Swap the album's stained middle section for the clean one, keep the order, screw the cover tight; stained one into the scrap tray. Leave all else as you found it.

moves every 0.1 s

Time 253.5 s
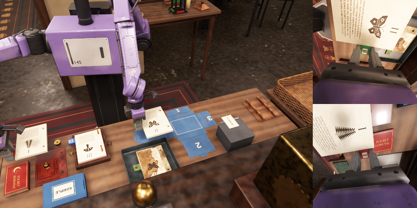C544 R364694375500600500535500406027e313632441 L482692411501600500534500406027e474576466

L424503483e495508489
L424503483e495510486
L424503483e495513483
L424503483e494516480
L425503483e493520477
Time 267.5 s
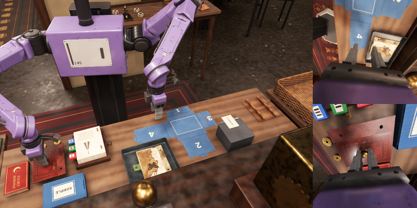C544 R391709378500600500534500406019e327638430 L505678416500600500534500406040e536588486

hold
hold
R500492500
R501481501
R506466503
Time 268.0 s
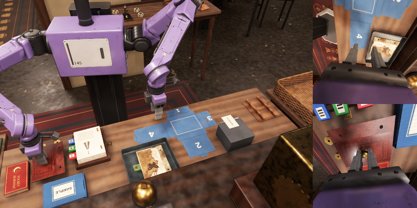C544 R391705378500600500535500406019e327637430 L505678416500600500534500406040e536588486

R514457508
R530461517
R546472525e519489490
R559485532
R565494535500500500500
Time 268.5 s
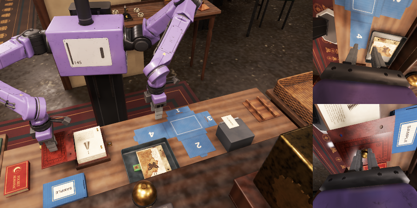C544 R406693386500600500534500406019e332631428 L505678416500600500534500406040e536587485

R565499535
R562501534
R552503529
R541506523
R526511515
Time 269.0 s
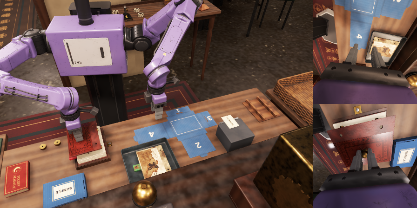C544 R427694398500600500534500406019e346632422 L505678416500600500534500406040e536587485

R515514508
R506512503
hold
hold
hold
hold
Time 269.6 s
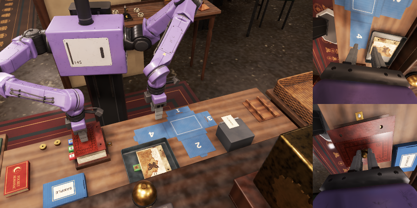C544 R429697399500600500534500406019e349634422 L505678416500600500534500406040e536587485

hold
R500504501
R500506500
R500508500
R500508500
R500508500
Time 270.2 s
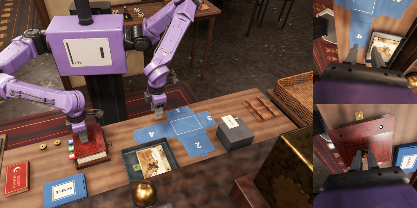C544 R429699399500600500534500406019e349635421 L505678416500600500534500406040e536587485

R500508500
R500508500
R500509500
R500508501
R500507501
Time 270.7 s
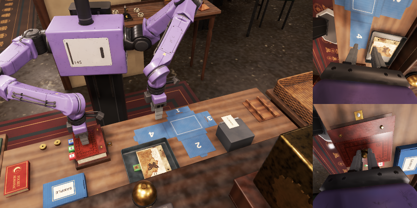C544 R429702399500600500534500406019e349636421 L505678416500600500534500406040e536587485

hold
R500502500
hold
hold
R500502500500500500515
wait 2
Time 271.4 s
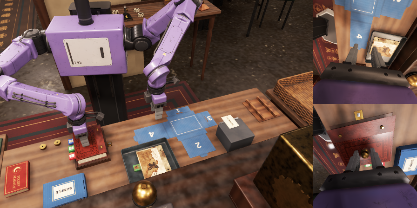C544 R429703399500600500534500406034e349637421 L505678416500600500534500406040e536587485

hold
R500498500
R499491500
R495484500500499500500
R487478501500497500500e486489504
R473479502500495500503
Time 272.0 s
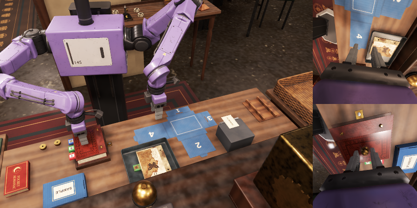C544 R428699399500600500535500406034e348634422 L505678416500600500534500406040e536587485

R457485503500494500500
R443493504500493500500
R436498505500493500500
R433501505500492500500
R433502505500492501500
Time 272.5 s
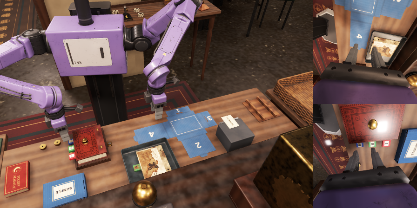C544 R408694400501600499544499410037e329632429 L505678416500600500534500406040e536587485

R433503505500492501500
R433505505501492501500
R439512505501492501503e460505537
R451524504501492501500
R466531503500493501500
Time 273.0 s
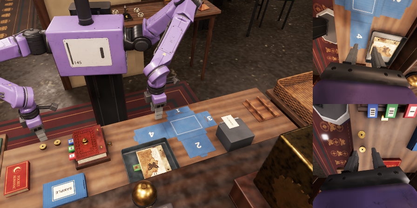C544 R383697401500600500553499415040e311632443 L505678417500600500534500406040e536587485

R481531501500495500500
R492524500500496500500
hold
hold
R500503500
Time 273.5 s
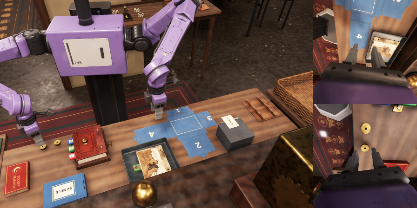C544 R379705402500600500558500418040e308635445 L505678416500600500534500406040e536587485

hold
hold
R500505500500497500500
R500509500500494500500
R500515500500489500500
R500519500500486500500
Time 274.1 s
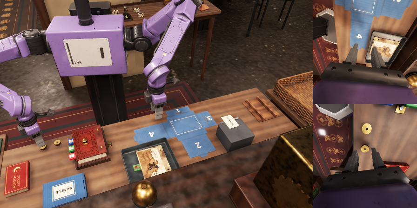C544 R379708402500600500562500422040e309636445 L505678416500600500534500406040e536587485

R500521500500486500500
R500521500500489500500
R500520500500493500500
R500520500
R500515500
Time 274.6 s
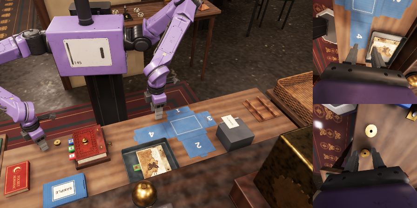C544 R379715402500600500572500431040e310638444 L505678416500600500534500406040e536587485

hold
hold
R500502500500500500460
hold
hold
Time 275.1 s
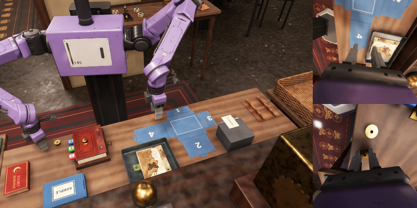C544 R379717402500600500573500431024e310639443 L505678416500600500534500406040e536587485

hold
R500500500
R500495500
R500488500
R500483500
R500483500
R500488500
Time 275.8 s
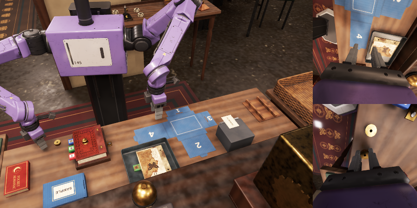C544 R379713402500600500573500431024e310637444 L505678416500600500534500406040e536587485

hold
hold
hold
R500500500
hold
R500499500
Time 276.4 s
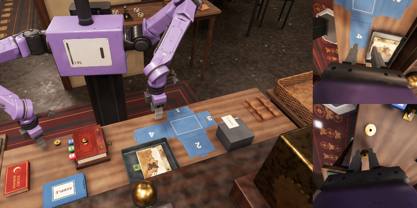C544 R379711402500600500573500431024e309636444 L505678416500600500534500406040e536587485

R500493500500498500500
R500484500500496500500
R502469500500491500500
R508458499500488500500e501484500
R524459496500484500500e513485487
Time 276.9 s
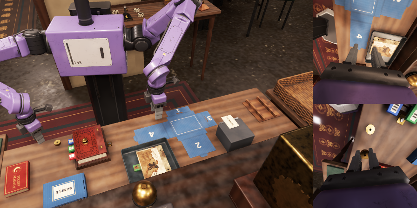C544 R380701401500600500579500438024e309633445 L505678416500600500534500406040e536587485

R543468493500481500500
R558482489500480501500
R567492487500481500500
R570498487500482500500
R572501487499482499500
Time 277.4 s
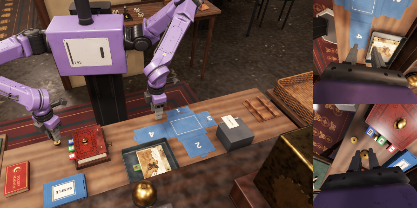C544 R402695397499600501592501460024e324629432 L505678416500600500534500406040e536587485

R572502488499482499500
R572502487499482499500
R572502487500482499500
R571502487500483500500e567504483
R567502488499484500500
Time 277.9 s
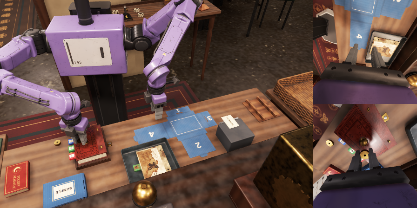C544 R430695393499600501599501483024e350628422 L505678416500600500534500406040e536587485

R561502489499485499500
R549502491499488499500
R536502493499491499500
R521502496
hold
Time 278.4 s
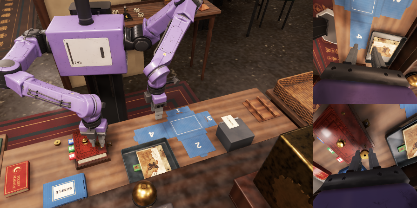C544 R447695390500600500600500497024e369630420 L505678416500600500534500406040e536587485

hold
R501501499
hold
hold
hold
R500503502
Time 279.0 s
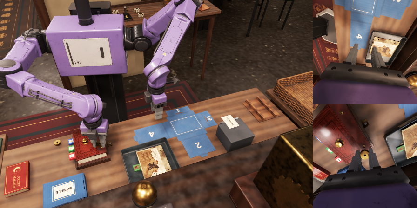C544 R447695390500600499600500497024e370630420 L505678416500600500534500406040e536587485

R500505503
R500506505
R500507505
R500507505
R499508504
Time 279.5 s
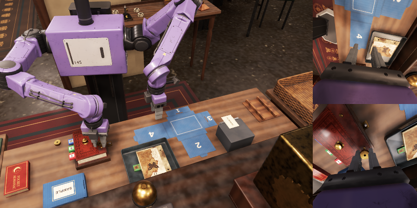C544 R448697391500600499600500497024e369631420 L505678416500600500534500406040e536587485

R499508504
R500508504
R500508503
R500508502
R500509501
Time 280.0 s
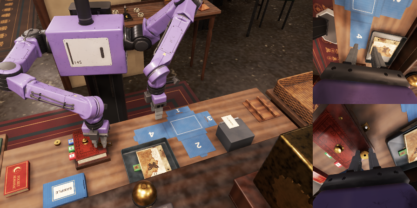C544 R447700393500600499600500497024e369633420 L505678416500600500534500406040e536587485

R500508500
R500506500
hold
hold
R500503500500523500500
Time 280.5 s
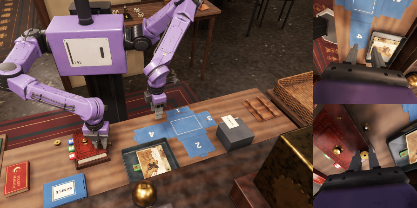C544 R447702393500600499600500497024e369633420 L505678416500600500534500406040e536587485

R500503500500546500500
R500503500500566500500
R500503500500574500500
R500503500500576500500
R500503500500577500500e498513500 Le500500501
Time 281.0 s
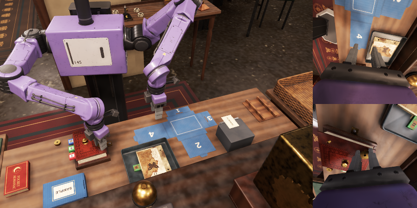C544 R447702393500600500570500429024e369636420 L505678416500600500534500406040e536587485

R500503500500578499500
R500503500500578499500
R500503500500578500500
R500503500500578500500
R500503500500578500500
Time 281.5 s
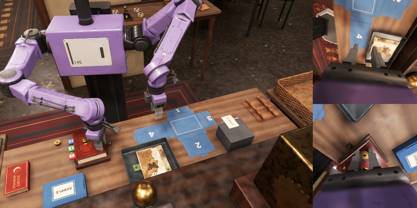C544 R448702393500600500474500403024e369641420 L505678416500600500534500406040e536587485

R500503500500578500500
R500503500500578500500e500516501
R500503500500578500500
R500503500500578500500
R500503500500578500500
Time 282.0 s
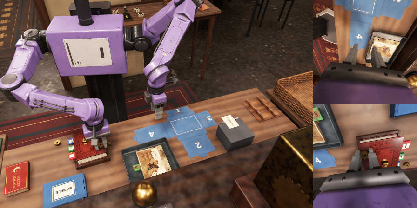C544 R447702393500600500404500474024e368647421 L505678416500600500534500406040e536587485

R500503500500578500500
R500503500500578500500
R500503500500578500500e502519504
R500503500500578500500
R500503500500578500500
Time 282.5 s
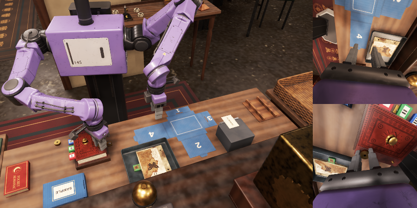C544 R447702393500600500429500570024e369653422 L505678416500600500534500406040e536587485

R500503500500578500500
R500503500500578500500
R500503500500578500500
R500503500500578500500
R500503500500577500500
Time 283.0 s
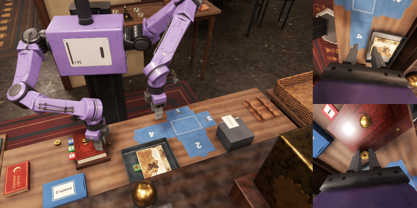C544 R447702393500600500524500597024e370660424 L505678417500600500534500406040e536587485

R500503500500574500500
R501503500500569500500e510521509
R501503500500556500500e512524511
R501503500500536500500
hold
